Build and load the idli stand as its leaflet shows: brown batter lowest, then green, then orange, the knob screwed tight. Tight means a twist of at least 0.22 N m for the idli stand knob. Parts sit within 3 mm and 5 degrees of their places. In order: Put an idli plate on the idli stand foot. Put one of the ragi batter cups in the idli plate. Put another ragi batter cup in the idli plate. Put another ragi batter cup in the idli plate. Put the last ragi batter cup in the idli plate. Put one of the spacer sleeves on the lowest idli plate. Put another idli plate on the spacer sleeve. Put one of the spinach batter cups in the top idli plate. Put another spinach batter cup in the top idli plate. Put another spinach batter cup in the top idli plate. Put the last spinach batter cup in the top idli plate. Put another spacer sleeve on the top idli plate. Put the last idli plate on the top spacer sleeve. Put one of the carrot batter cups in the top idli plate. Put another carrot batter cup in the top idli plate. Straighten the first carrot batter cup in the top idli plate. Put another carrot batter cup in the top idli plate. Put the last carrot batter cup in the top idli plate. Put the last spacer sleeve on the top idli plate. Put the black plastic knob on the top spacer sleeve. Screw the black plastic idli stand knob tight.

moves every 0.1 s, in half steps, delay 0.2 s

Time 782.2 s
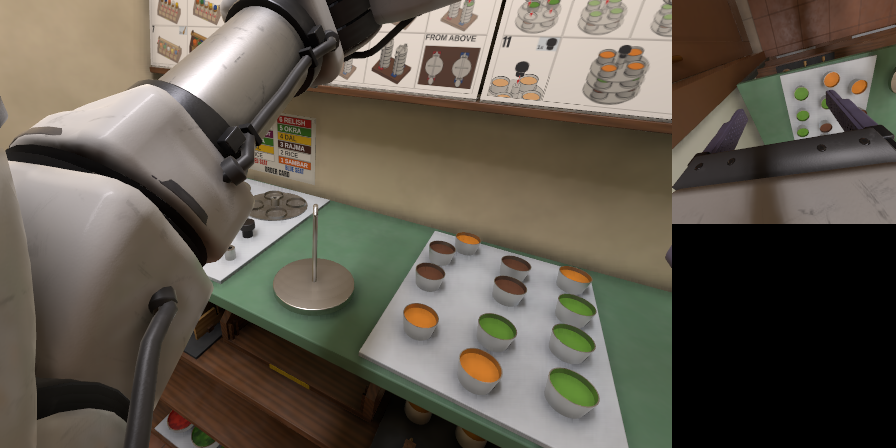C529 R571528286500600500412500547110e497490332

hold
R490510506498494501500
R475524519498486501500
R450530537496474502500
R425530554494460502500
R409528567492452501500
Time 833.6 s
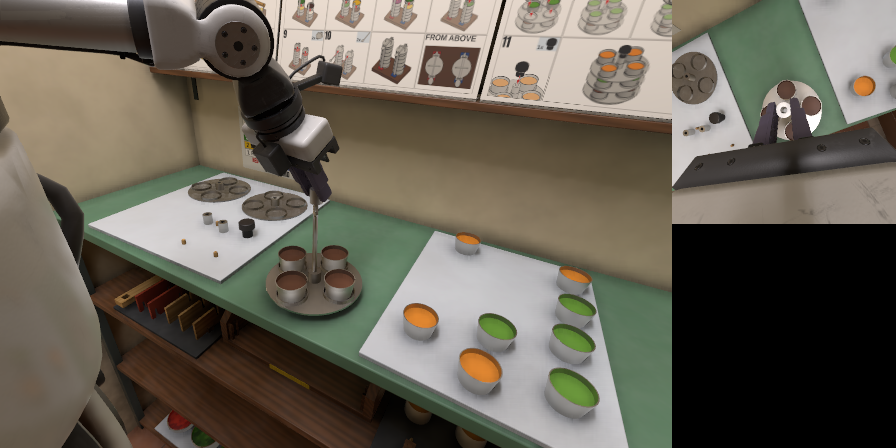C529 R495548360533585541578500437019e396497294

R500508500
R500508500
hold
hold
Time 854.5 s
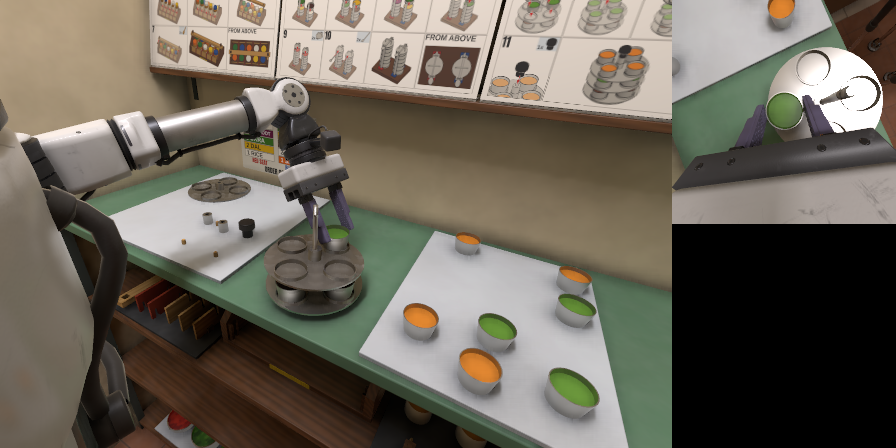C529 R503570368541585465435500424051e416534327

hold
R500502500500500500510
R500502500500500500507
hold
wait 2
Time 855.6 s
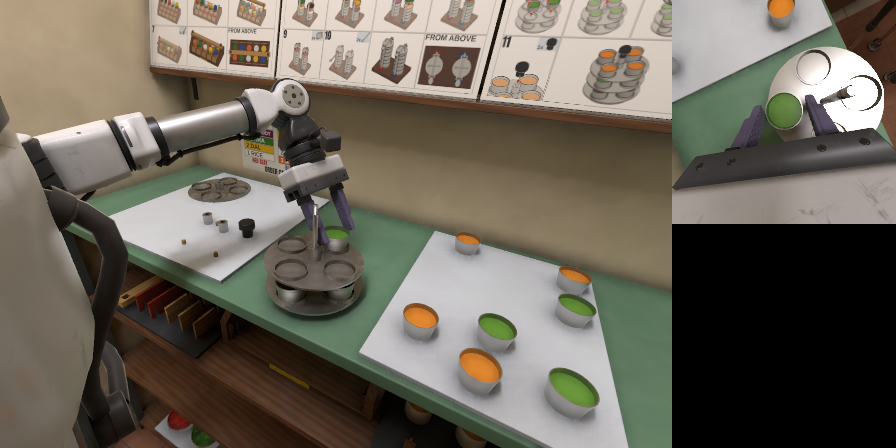C529 R503571368541585465435500424058e416534327

R528462495500496500500
R555474491500494500500
R585486485500490500500
R605494481500486500500
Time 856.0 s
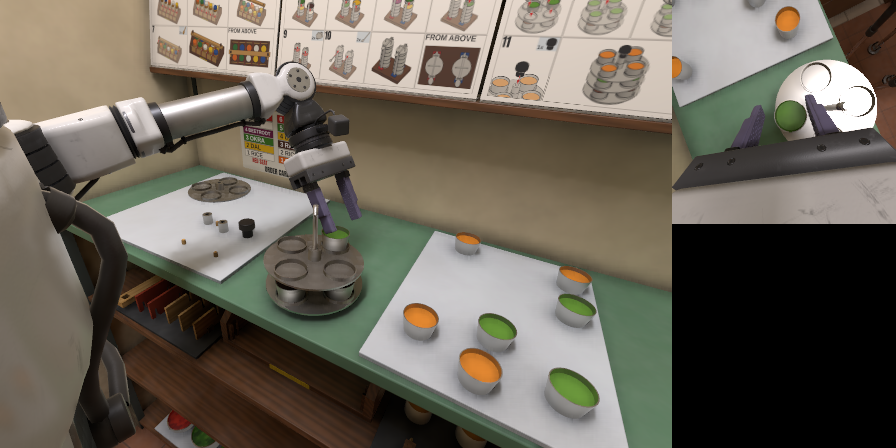C529 R510563367541585466437500422058e419530329

R613500475500484500500
R616502472500482500508
R618506471502480499500
R617508469502480499500e561482527
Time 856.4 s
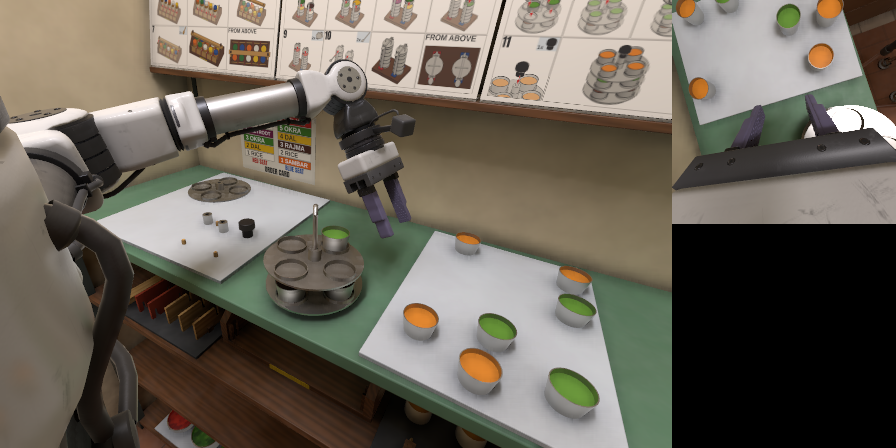C529 R534563363544585471447499415058e430528336

R615510468499478498500e562480524
R614512467499478498500e570480523
R616512466500478500500e578486522
R616514466500478500500e586484519
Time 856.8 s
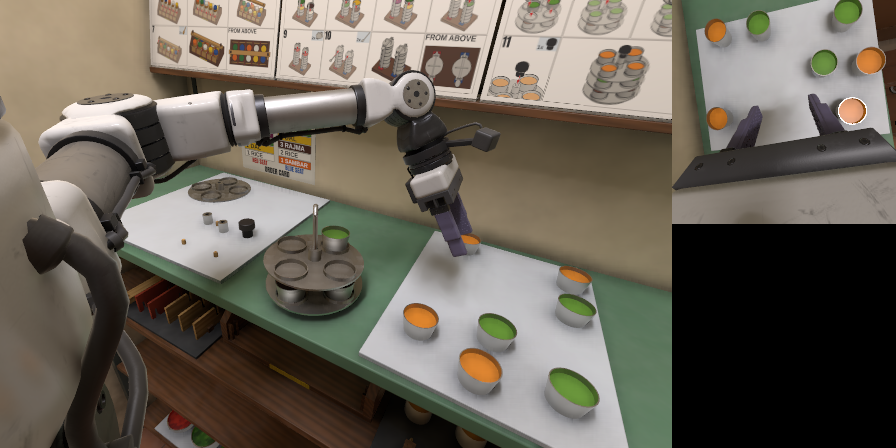C529 R556565357548585478459499409066e441525340

R614516467501478497500e590482515
R610518468502478499500e588484509
R601520472502480499500
R587524475499482498500
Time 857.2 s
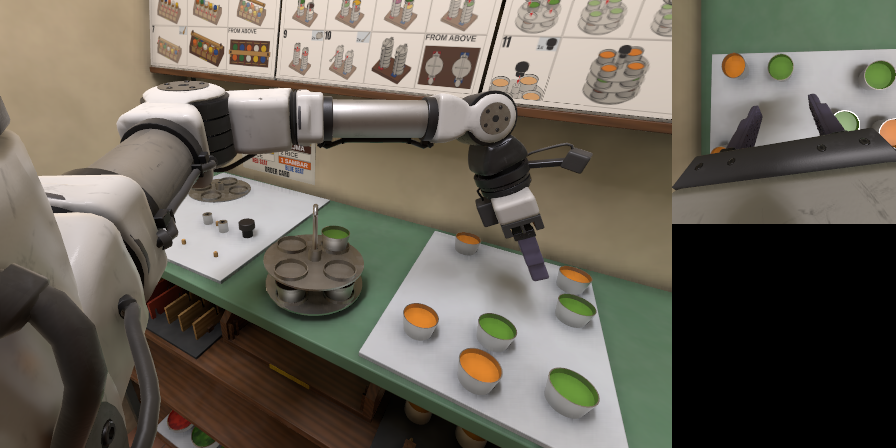C529 R584568348551585487476500403066e465521345

R558528483499488498500
R529528492502494499500
R513518499
R504506500500498500500
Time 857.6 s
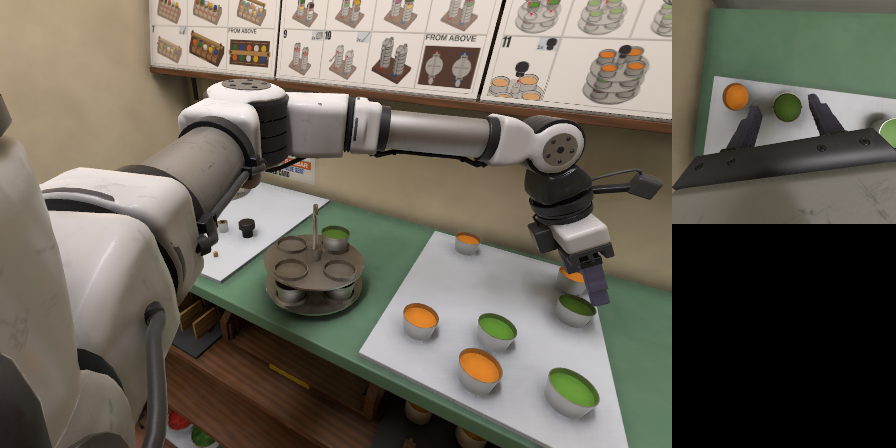C529 R597574344552585492484500401066e477521345

hold
R498500501
hold
hold
hold
